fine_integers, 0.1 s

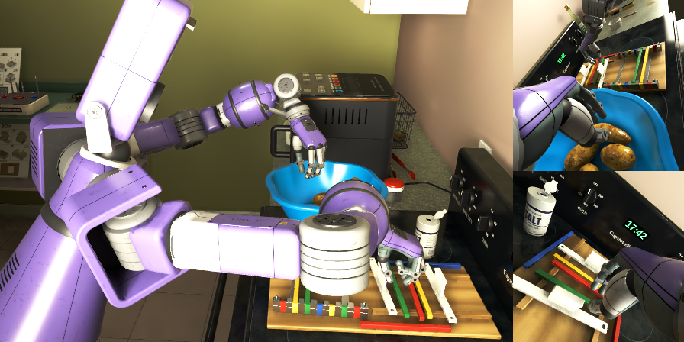R 560 -307 71, 4 -3 -100, 83 -55 5, 16, tips 15 31 124, 24 62 125, 6 63 126, -10 40 66. L 591 53 171, 0 0 -100, -4 100 0, 17, tips 15 -31 125, 24 -63 126, 6 -63 126, -10 -40 66. Base. Camera -136 -852 693, 49 77 -41, 84 -54 0
55974,-30656,7142,27298,14644,394,1639,1519,3105,12448,2386,6216,12547,640,6274,12564,-1009,3987,6563,59053,5286,17108,634,-31381,53,1720,1535,-3090,12459,2392,-6286,12553,584,-6334,12569,-1007,-4005,6612,0,0,0

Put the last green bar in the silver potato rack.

56557,-31050,5450,27261,14620,465,1635,1506,3086,12448,2387,6210,12548,638,6279,12561,-1011,4044,6547,59051,5309,17129,632,-31378,53,1766,1546,-3065,12464,2350,-6330,12602,582,-6353,12576,-1007,-4005,6622,6,11,-1
